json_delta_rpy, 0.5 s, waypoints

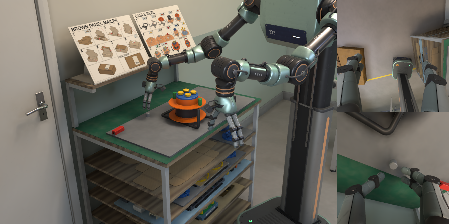R 528 -569 78, 16 -13 -98, 64 77 0, 36, tips 0 -27 145, 12 26 146, -12 26 146. L 657 236 269, 0 0 -100, 0 -100 0, 126, tips 0 75 145, 12 -74 147, -12 -74 147. Base. Camera 1397 1113 853, -47 -79 -40, -85 52 -4

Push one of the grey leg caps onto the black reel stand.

{"right": {"position": {"x": 1.6, "y": 1.3, "z": -43.6}, "rotation": {"roll": 0.1, "pitch": 0.1, "yaw": 0.0}, "thumb": {"thumb_x": 0.0, "thumb_y": -0.1, "thumb_z": 0.0}, "index": {"index_x": 0.0, "index_y": 0.1, "index_z": -0.1}, "middle": {"middle_x": 0.0, "middle_y": 0.1, "middle_z": -0.1}}, "left": {"position": {"x": -0.2, "y": 0.0, "z": -0.1}}, "base": {"forward": 0.1, "left": 0.0, "turn_left": 0.0}}
